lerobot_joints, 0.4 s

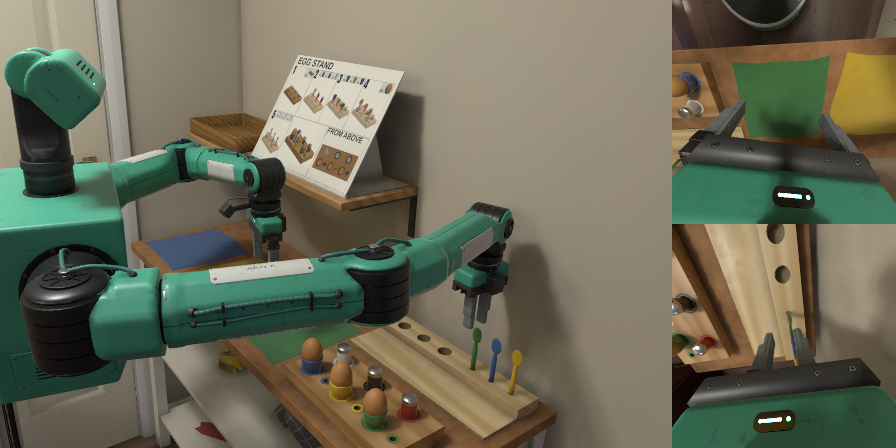R joints 92 12 -95 43 -85 89 -73, 799 -139 150, 0 0 -100, 97 23 0, 29. L joints 87 51 -80 125 93 -97 75, 460 200 178, 0 0 -100, 0 100 0, 110. Torso joints 591. Base. Camera 116 -977 741, 38 86 -35, 92 -39 3
{"right_j1.pos": 92.5, "right_j2.pos": 11.8, "right_j3.pos": -94.5, "right_j4.pos": 42.6, "right_j5.pos": -85.2, "right_j6.pos": 88.8, "right_j7.pos": -72.8, "right_grip.pos": 26, "left_j1.pos": 87.0, "left_j2.pos": 50.7, "left_j3.pos": -80.0, "left_j4.pos": 125.3, "left_j5.pos": 92.8, "left_j6.pos": -97.4, "left_j7.pos": 74.6, "left_grip.pos": 100, "t1.pos": 591.1, "forward.pos": 0.0, "left.pos": 0.0, "turn_left.pos": 0.0}

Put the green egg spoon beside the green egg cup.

{"right_j1.pos": 92.0, "right_j2.pos": 10.6, "right_j3.pos": -94.6, "right_j4.pos": 40.0, "right_j5.pos": -85.3, "right_j6.pos": 88.6, "right_j7.pos": -74.2, "right_grip.pos": 26, "left_j1.pos": 86.9, "left_j2.pos": 50.7, "left_j3.pos": -80.0, "left_j4.pos": 125.3, "left_j5.pos": 92.8, "left_j6.pos": -97.4, "left_j7.pos": 74.6, "left_grip.pos": 100, "t1.pos": 591.0, "forward.pos": 0.0, "left.pos": 0.0, "turn_left.pos": 0.0}
